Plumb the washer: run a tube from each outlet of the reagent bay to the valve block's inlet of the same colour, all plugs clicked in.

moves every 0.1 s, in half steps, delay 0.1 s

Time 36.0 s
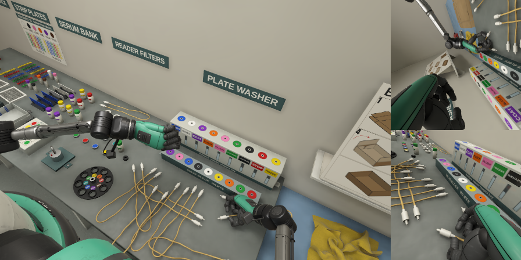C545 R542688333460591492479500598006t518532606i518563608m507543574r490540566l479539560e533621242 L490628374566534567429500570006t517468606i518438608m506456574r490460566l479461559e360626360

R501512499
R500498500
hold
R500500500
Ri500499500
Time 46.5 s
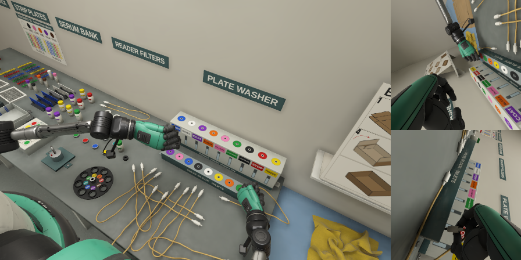C545 R566671351566532568430494571000t516542604i520549607m507545562r490543556l478542551e515638229 L490628374566534567429500570006t517468606i518438608m506456574r490460566l479461559e360626360

hold
hold
hold
hold
hold
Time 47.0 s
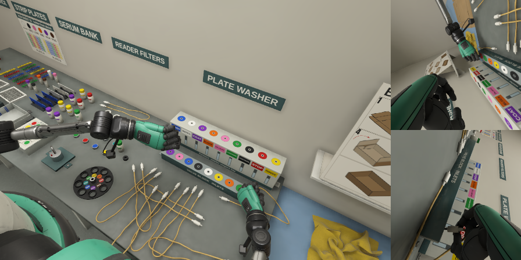C545 R566671351566532568430494571000t516542604i520549607m507545562r490543556l478542551e515638229 L490628374566534567429500570006t517468606i518438608m506456574r490460566l479461559e360626360

hold
hold
hold
hold
hold
hold
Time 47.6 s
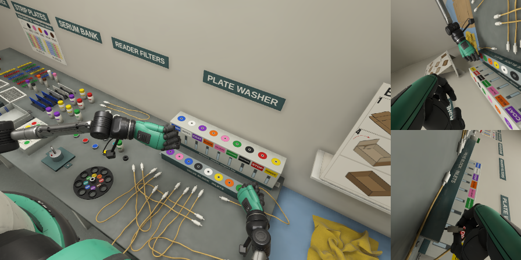C545 R566671351566532568430494571000t516542604i520549607m507545562r490543556l478542551e514638229 L490628374566534567429500570006t517468606i518438608m506456574r490460566l479461559e360626360

hold
hold
hold
hold
hold
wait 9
